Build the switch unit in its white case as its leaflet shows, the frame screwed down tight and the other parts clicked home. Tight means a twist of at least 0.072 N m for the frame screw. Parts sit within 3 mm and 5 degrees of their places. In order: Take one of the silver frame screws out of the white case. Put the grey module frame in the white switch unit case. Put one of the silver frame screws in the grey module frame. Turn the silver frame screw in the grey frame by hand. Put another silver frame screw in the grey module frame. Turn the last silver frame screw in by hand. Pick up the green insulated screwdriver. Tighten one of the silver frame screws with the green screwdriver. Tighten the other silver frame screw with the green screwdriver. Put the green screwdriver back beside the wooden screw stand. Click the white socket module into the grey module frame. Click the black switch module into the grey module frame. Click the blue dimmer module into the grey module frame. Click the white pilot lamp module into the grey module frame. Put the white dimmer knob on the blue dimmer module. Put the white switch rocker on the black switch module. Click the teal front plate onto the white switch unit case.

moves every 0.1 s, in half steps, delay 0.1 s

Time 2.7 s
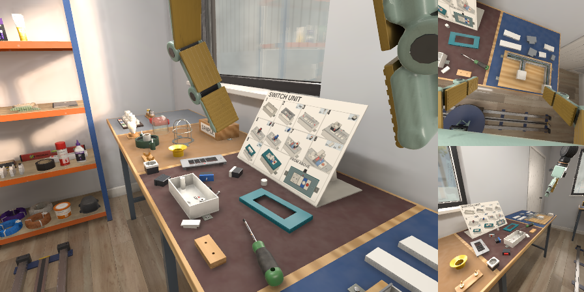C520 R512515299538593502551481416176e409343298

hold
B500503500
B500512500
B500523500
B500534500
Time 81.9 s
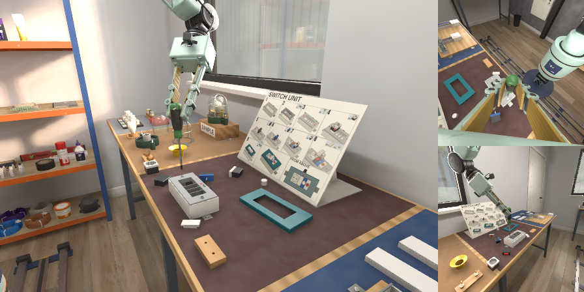C520 R468536428481577439405500531032e409404419

hold
R500504500
R499510502502498501500
R500518504
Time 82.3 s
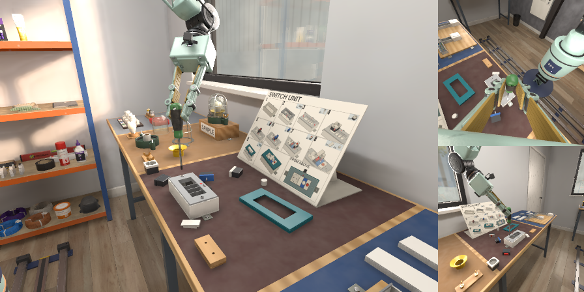C520 R468537427480577439405500531032e409404419

R500520504502498501500
R501520503502498501500
R502516501502498501500
R502514501
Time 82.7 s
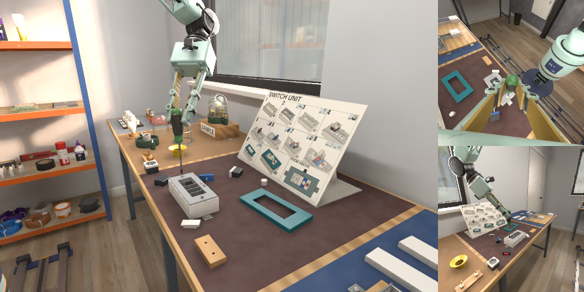C520 R468541428480577440404499529032e410405421

R499512502502502501500
R502510501500508500500
R502510501500514500500
R503510499502520501500
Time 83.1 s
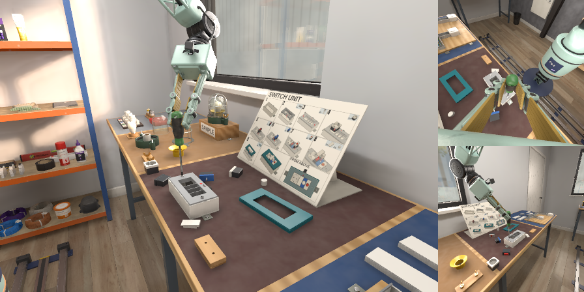C520 R469543428479577440405498531032e412407421

R502510496503526499500
R502510496503534499500
R504510497503540499500
R504510497503540499500
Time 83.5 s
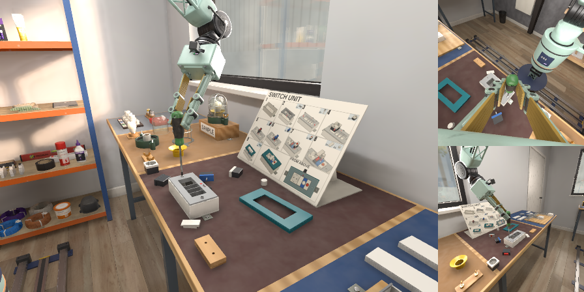C520 R469543428467577445413498550032e418410419

R503510495503540499500
R502510496501542498500
R502510496501542498500
R500510496501542498500
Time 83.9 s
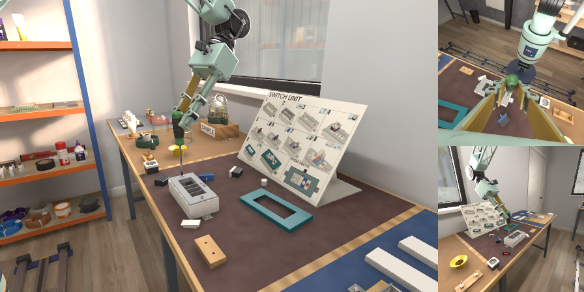C520 R470543427452577458433498574032e426413413

R500510496501542498500
R501510494501542498500
R500510496501542498500
R500510496501542498500
